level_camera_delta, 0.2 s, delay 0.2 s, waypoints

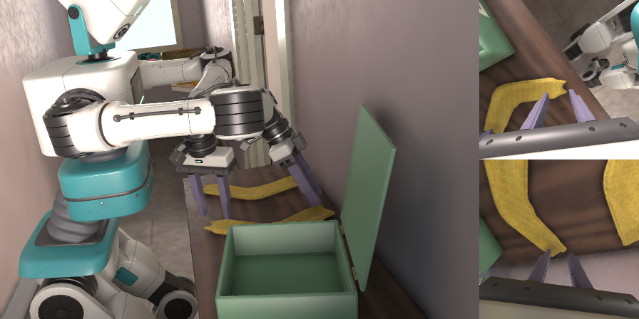R 136 490 973, 44 89 -11, 24 0 97, 41. L -107 492 945, 5 99 14, -93 -1 36, 52. Base. Camera 532, -4 36 93, 100 10 0

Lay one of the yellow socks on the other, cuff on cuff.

R500511500500500500500 L500512500499500500500 B500500500
